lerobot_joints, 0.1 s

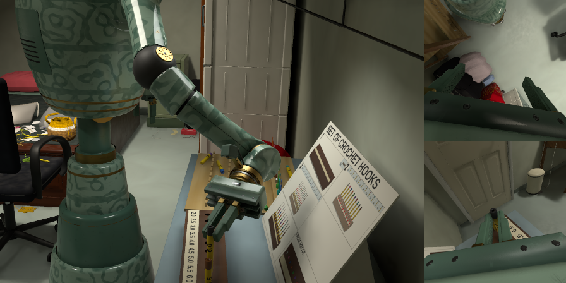R joints -35 46 20 60 48 -115 -10, -107 -723 139, -86 -35 -38, -38 92 0, 11. L joints -6 3 -8 109 46 -125 53, 300 211 83, 0 0 -100, 0 100 0, 110. Torso joints 501. Base. Camera -597 -1326 566, 59 74 -31, 78 -62 2
{"right_j1.pos": -34.6, "right_j2.pos": 46.1, "right_j3.pos": 19.7, "right_j4.pos": 59.9, "right_j5.pos": 47.7, "right_j6.pos": -115.3, "right_j7.pos": -9.8, "right_grip.pos": 10, "left_j1.pos": -6.5, "left_j2.pos": 3.2, "left_j3.pos": -8.3, "left_j4.pos": 108.6, "left_j5.pos": 45.6, "left_j6.pos": -124.6, "left_j7.pos": 52.7, "left_grip.pos": 100, "t1.pos": 501.3, "forward.pos": 0.0, "left.pos": 0.0, "turn_left.pos": 0.0}

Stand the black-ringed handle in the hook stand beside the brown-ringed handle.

{"right_j1.pos": -32.7, "right_j2.pos": 46.0, "right_j3.pos": 17.4, "right_j4.pos": 56.7, "right_j5.pos": 46.2, "right_j6.pos": -112.3, "right_j7.pos": -10.7, "right_grip.pos": 0, "left_j1.pos": -6.5, "left_j2.pos": 3.2, "left_j3.pos": -8.3, "left_j4.pos": 108.5, "left_j5.pos": 45.6, "left_j6.pos": -124.6, "left_j7.pos": 52.7, "left_grip.pos": 100, "t1.pos": 501.3, "forward.pos": 0.0, "left.pos": 0.1, "turn_left.pos": 0.0}
